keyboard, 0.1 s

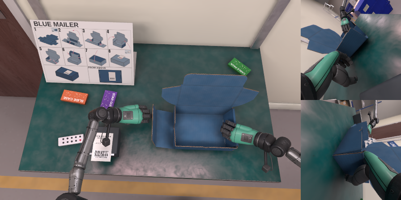R 339 1045 317, -11 79 60, -99 -15 2, 30, tips 15 24 124, 21 70 126, 4 69 125, -13 70 122, -28 72 109. L -49 1027 361, 23 93 29, -97 23 3, 42, tips 15 -18 124, 21 -75 126, 4 -76 125, -12 -76 122, -27 -78 109. Base. Camera 1848, 0 91 40, 100 0 0

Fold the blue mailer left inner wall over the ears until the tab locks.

R> x1 L> d12 r6 s6 l4
